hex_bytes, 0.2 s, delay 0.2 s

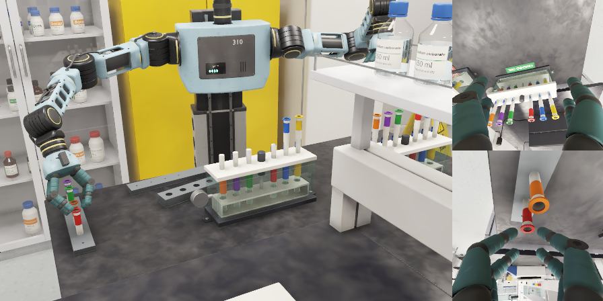R -373 512 939, 38 82 -43, 76 -2 64, 27, tips 18 -22 131, 19 22 131, -19 21 131, -19 -22 131. L 490 322 1381, 5 97 -26, 98 0 18, 112, tips 19 66 131, 19 -66 131, -19 -66 131, -19 66 131. Base. Camera 615, -1 38 93, 100 3 0

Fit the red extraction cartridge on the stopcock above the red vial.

8087FC80C800800800C0F800800800800800800800800800800800800800800800800800800000800800800800800800800800800800800800800800800
